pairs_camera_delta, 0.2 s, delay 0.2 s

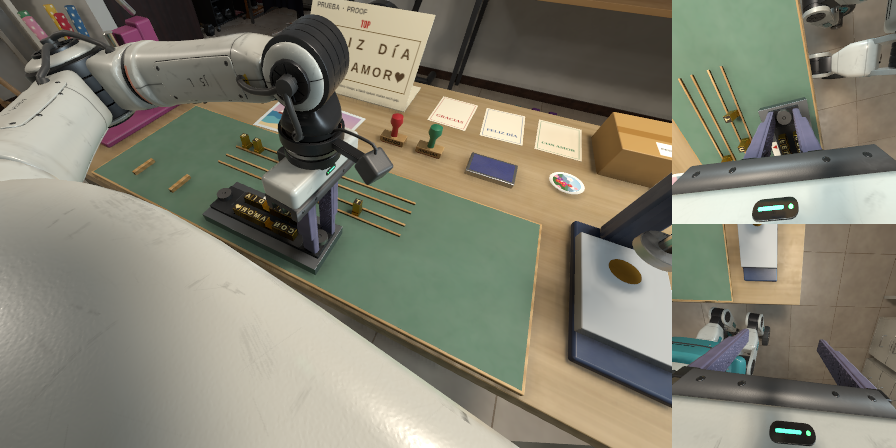R 390 166 49, 0 60 80, 82 46 -35, 128. L -27 17 445, -1 60 80, -56 66 -50, 34. Base. Head 35 53. Camera 1178, 0 -60 -80

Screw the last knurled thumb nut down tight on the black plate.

R: position x=+0 y=+0 z=+0 | L: position x=+0 y=+0 z=+0 rotation rx=+0.0 ry=+0.2 rz=+0.0 grip=-34 | base forward=+0 left=+0 turn_left=+0.0
